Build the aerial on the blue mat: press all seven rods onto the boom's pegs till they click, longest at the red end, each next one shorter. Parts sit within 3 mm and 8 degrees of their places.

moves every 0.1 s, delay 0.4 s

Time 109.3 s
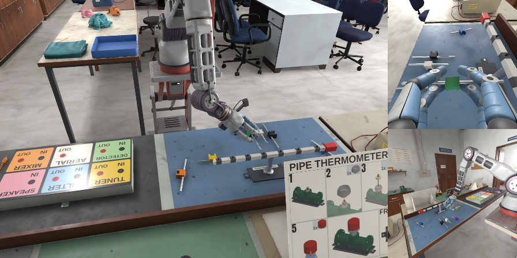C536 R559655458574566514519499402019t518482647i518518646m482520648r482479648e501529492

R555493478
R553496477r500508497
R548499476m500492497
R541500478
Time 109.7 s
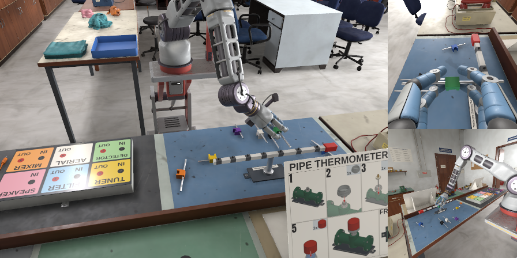C536 R582647450574566513518499402019t518482647i518518646m482520648r482480648e513530496

R527501484r500508497
R515502491500501500500m500491497r500509497
R505502495
R502502498r500510497
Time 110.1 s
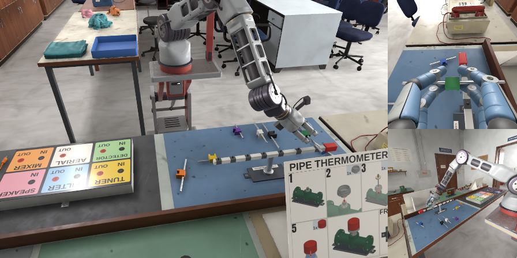C536 R604645441574566513518500402019t518482647i518518646m482520647r482480647e524539495

R500501499500500499500m500490497
R500500500
hold
Rm500489497r500511496
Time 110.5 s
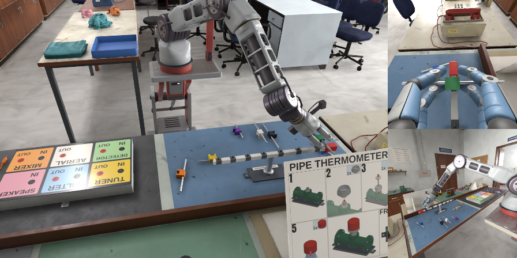C536 R612645436574566513517500401019t518482647i518518646m482520647r482480647e528546493

hold
hold
Rm500488496r500511496
Rr500512496
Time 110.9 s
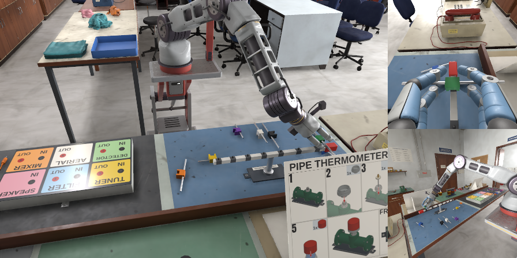C536 R612645436575565513517500401019t518482647i518518646m482520647r482480647e528546493

R499501500500500499500m500487496
R499504499500499496500
R499507499500499495500
R499509499m500486496
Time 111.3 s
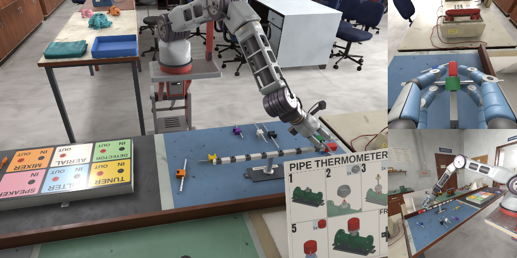C536 R612645436575565513517500401019t518482647i518518646m482520647r482481647e528546493

R500509501r500513496
R500509500
R500507500t500496500i500504500m500489496r500509497
R500505500t500493500i500507500m500494496r500505497
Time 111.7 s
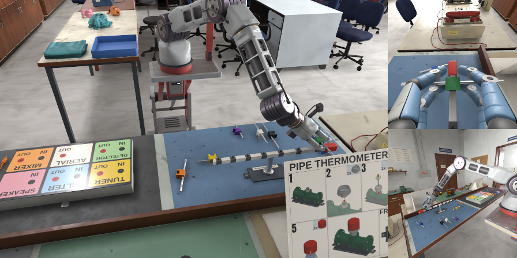C536 R612647436577562513518499402019t518482647i518518646m482520647r482481647e527548492

R500503500t500490500i500510500m500498497r500500498
Rt500492500i500508500m500501497r500499498
Rm500502498r500497498
Rm500503499r500497499
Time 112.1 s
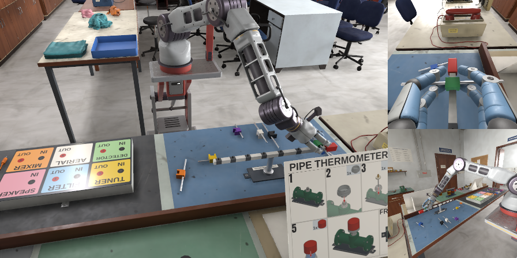C536 R612651436577562513518499402023t518480647i518519646m482520647r482480647e528550491

Ri500501500m500504500r500495500
Rm500506502r500495502
Rm500506502r500495502
hold
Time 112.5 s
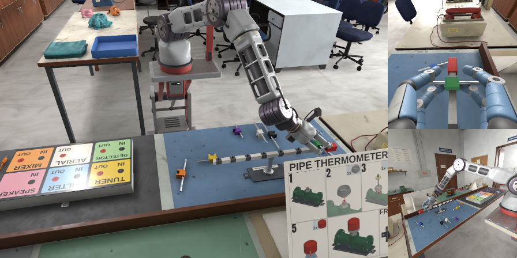C536 R612651436577562513518499402041t518471647i518528646m482521644r482478645e528551491

R499500500m500502501
R495498499
R490494498
R492488499
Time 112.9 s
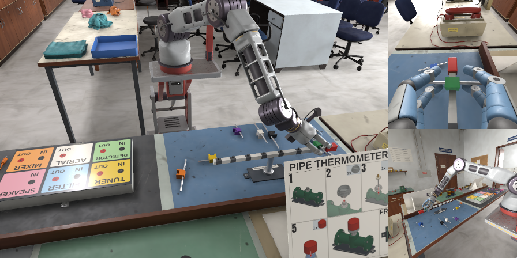C536 R612651436577562513518499402041t518471647i518528646m482527646r482472646e528551491

R497484500
R505486501
R510490501
R510497502
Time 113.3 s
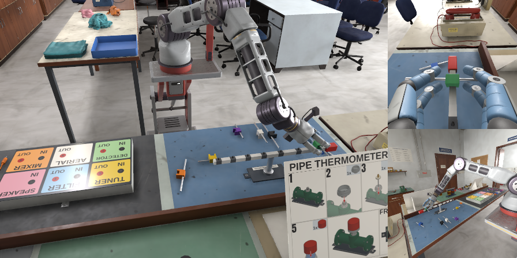C536 R609649435577562513518499402041t518471647i518529646m482529646r482471646e526550491

R505504501
R502509500
R501510500
R500513501
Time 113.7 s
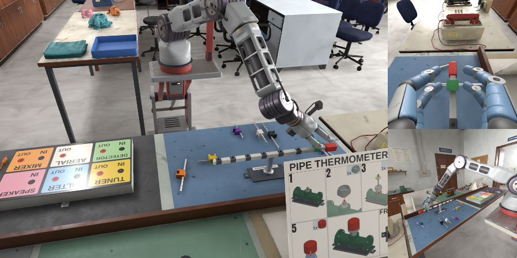C536 R611644436577562513518499402041t518471647i518529646m482529646r482471646e526546492

R500514501m500502501
R499514501
hold
Rm500503502r500502501
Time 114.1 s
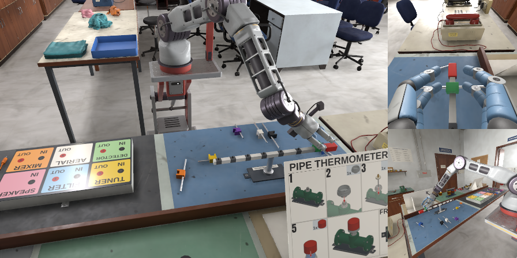C536 R613645436578561513518498402041t518471647i518529646m482528646r482470646e527548492

hold
R500513501m500504502
R500506501
R499497502r500503501
R496491506m500505502
R491488511m500503501r500501500
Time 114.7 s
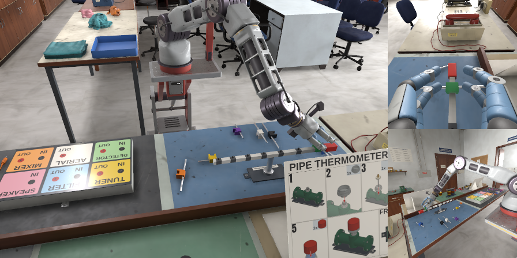C536 R612645436578561513518498402041t518471647i518529646m482527646r482470646e527548492

R481496522m500499499r500499500
R471506532500500501500
R466515540m500498499
R466521542
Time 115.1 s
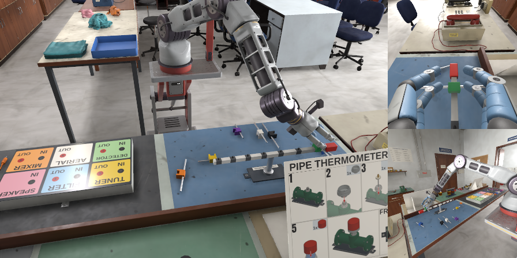C536 R611643437577562513518499402041t518471647i518529646m482531648r482472647e527546493

R467525544501500501500
R468525544501500502500
R469526546500500502500
R472526546500500502500
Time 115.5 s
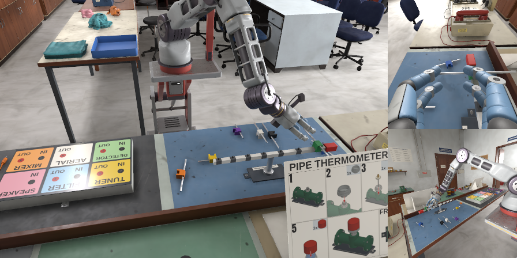C536 R600647451577562513517499402041t518471647i518529646m482530647r482471647e523535497

R477525542
R483523536
R491517524500500501500
R499510512
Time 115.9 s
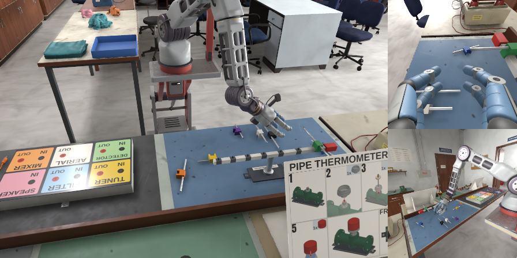C536 R586657470576564513517499401041t518471647i518529646m482529647r482471647e520531498

R502505504
R502502501
R501501500
hold
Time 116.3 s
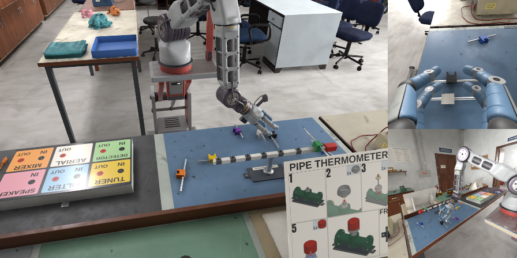C536 R581666483575565512517500401041t518471647i518529646m482529647r482471647e522533498

R500500500
hold
R501501500
R507506501
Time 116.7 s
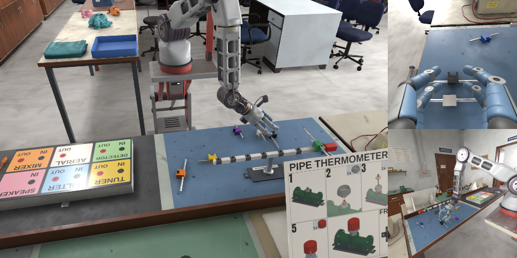C536 R581667484575565513517500401041t518471647i518529646m482529647r482471647e523534498

R513512502
R516514502
R515514502t500502500i500499500m500498500r500503500
R512510502t500506500i500495500m500494500r500506500
R508508502t500509500i500492500m500491500
R504504500t500505500i500495500m500495500r500506500
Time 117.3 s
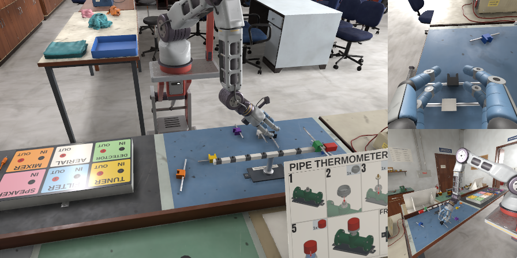C536 R584669484575565513517500401041t518471647i518529646m482529647r482471647e525536497

R502502500t500505500i500495500m500495500r500506500
Rt500501500i500498500m500498500r500502500
Rt500506498i500493498m500492498r500507497
Rt500510496i500486495m500484494r500515494
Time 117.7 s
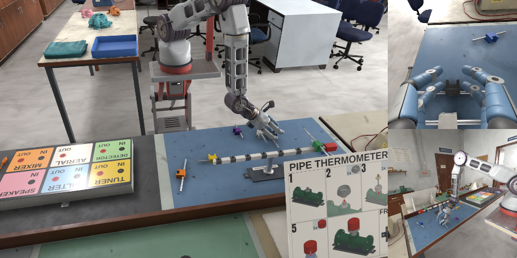C536 R589674485575565513517500401032t518476647i518525646m482525647r482476647e530541497

Rt500516494i500478491m500476490r500523490
Rt500513495i500481492m500476490r500523490
Rt500507497i500490495
R500499500t500489504i500513506m500499501r500501501
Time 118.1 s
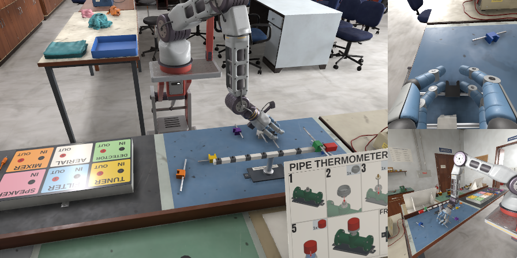C536 R590674485575565513517500401023t518481646i518520646m482521647r482479647e530541497

R500495500498499499500
R500489498496497499500t500491504m500498501r500502501
R499478493488490497500i500506502m500496500
R498467487479482494500r500504500
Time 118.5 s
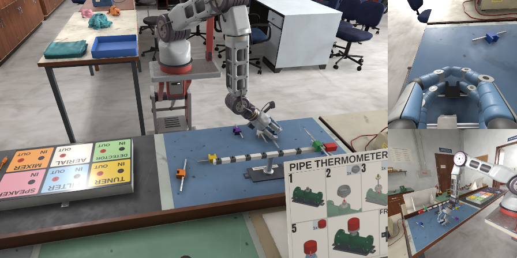C536 R590674485575565513517500401000t518493642i518504640m482519646r482481646e530541497

R497462481471476493500m500495499r500505499
R497462477466472492500m500495498
R498466474464469493500r500506498
R498470473463469493500m500494498
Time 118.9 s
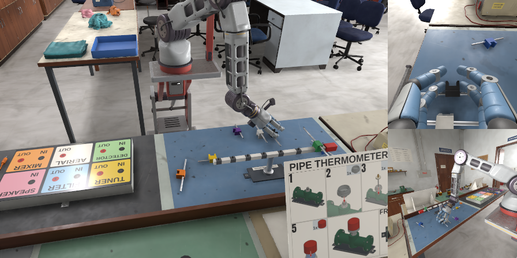C536 R590670484575565512523491403018t518482646i518517646m482521648r482479648e529538499

R499474472463469493500r500507498
R499477471462469494500m500494498r500507498
R500481470462468495500
R501484470463468495500m500493497r500508497
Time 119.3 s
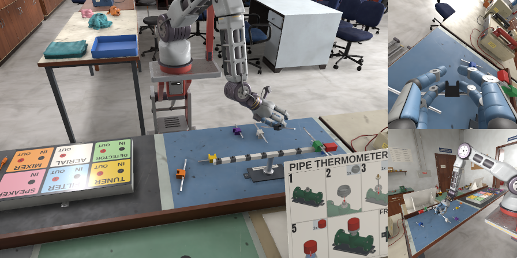C536 R588654475577563512553448433019t518482647i518518646m482520647r482479648e521528501

R501488469463468496500
R501491469463468497500m500492497
R502495470464467497500r500509497
R502498470464467498500
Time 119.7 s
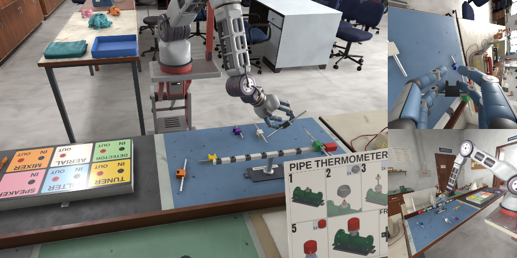C536 R588644462576564512565424498020t518482647i518518646m482520647r482480648e517524502

R501502469464466498500m500491497
R501505470466466499500
R501510472469468500500r500510497
R501511476473471500500m500490497
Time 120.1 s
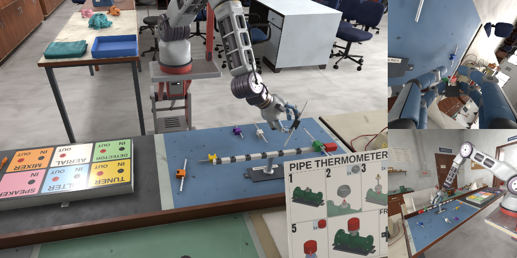C536 R588640450572568513546439564020t518482647i518518646m482520647r482480647e516527499

R500512483481479500500r500510496
R500510490488488500500r500511496
R500507496494495501500m500489497
hold
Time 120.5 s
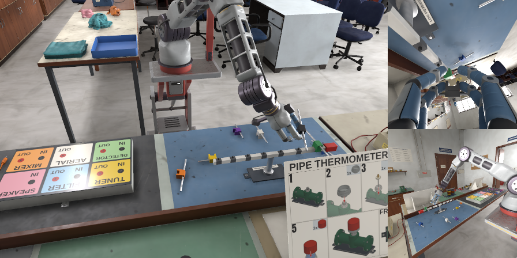C536 R588642437567574512505480598020t518482647i518518646m482520647r482480647e517533495

R500501500500500500500m500488497
Rr500511496
Rr500512496
Rm500487496
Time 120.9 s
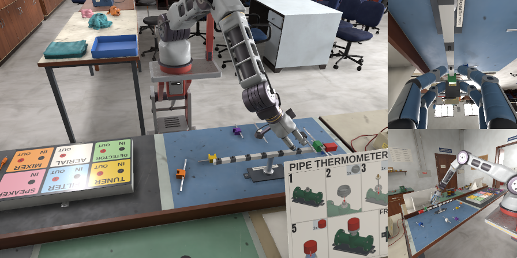C536 R588646432563577511483500599020t518482647i518518646m482520647r482481647e518538492

R500501500
R500505499499499500500
R500509498m500486496
R500513498499499499500r500513496
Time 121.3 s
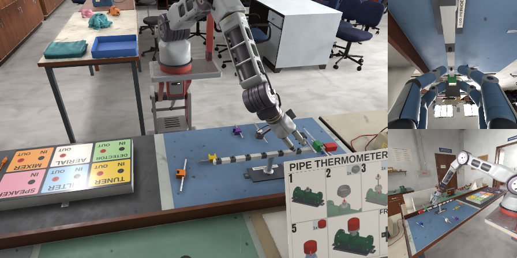C536 R588647432563577511483500599020t518482647i518518646m482520647r482481647e518538492

R500515499m500486495
R500515500
R500514500m500485495r500514496
R501512500
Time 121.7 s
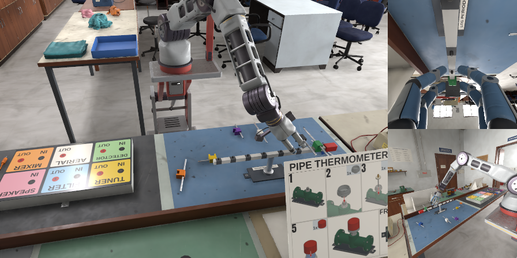C536 R588649432563577511482501598020t518482647i518518646m482520647r482481647e518540492

R501509500t500498500i500502500m500487495r500513496
R500506500t500495500i500505500m500491495r500509496
R499505500t500491500i500509500m500495496r500504496
R500503500t500491500i500509500m500499496r500500497
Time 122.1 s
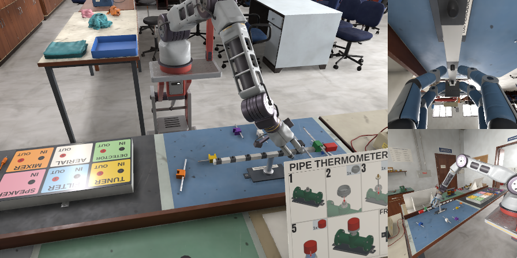C536 R588655431564576511482502598020t518482647i518518646m482519647r482480647e519544490

Ri500507500m500500497r500498498
Rm500502498r500498499
Rm500503500r500497500
Rm500504501r500495501
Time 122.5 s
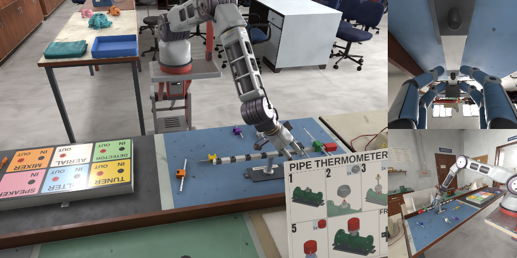C536 R588658431564576511482502598032t518476647i518524646m482520646r482480646e519546489

Rm500506502r500494502
Rm500505502r500495502
Rm500504502
R497497500
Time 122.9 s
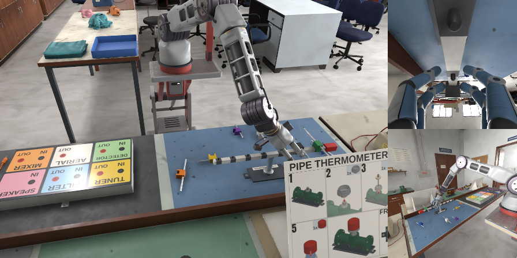C536 R588658431564576511482502598041t518471647i518529647m482523644r482477644e519546489

R492493499r500499500
R490488498
R494485499
R501484501
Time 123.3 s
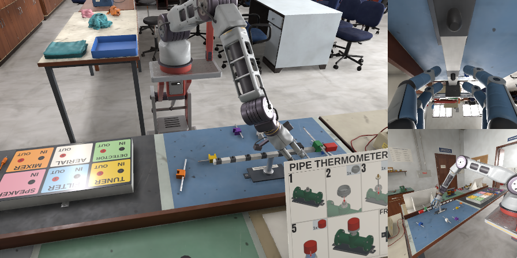C536 R588658431564576511482502598041t518471647i518529647m482528646r482472647e519546489

R508487502
R510494502
R508500501
R504507500
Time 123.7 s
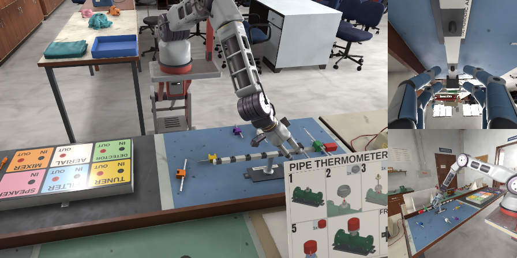C536 R585653431564576510482502598041t518471647i518529647m482529646r482471647e517542490

R502511500
R500512500
R499514500
R499515501r500499501
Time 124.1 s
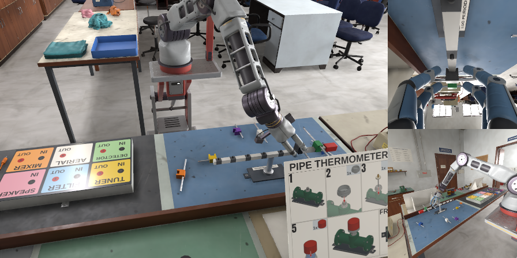C536 R589651432564576511482502598041t518471647i518529647m482529646r482471647e519541491

hold
Rm500498501r500498502
hold
Rm500498502
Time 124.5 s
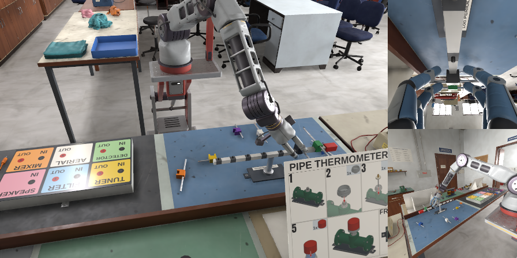C536 R589652431565575511482502598041t518471647i518529647m482530646r482472646e519543490

R499508501r500497502
R499499501m500497502
R493491501501505502500
R483485501504515501500r500497501
R471482500507525499500m500500499r500499500
R462484499509534499500m500501499r500501499
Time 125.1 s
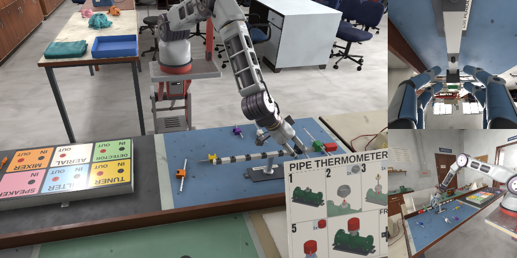C536 R589652431565575511482502598041t518471647i518529647m482530646r482472646e519543490

R456487499510539500500
R454489499510542500500
R454492498510542501500
R454494498510542501500
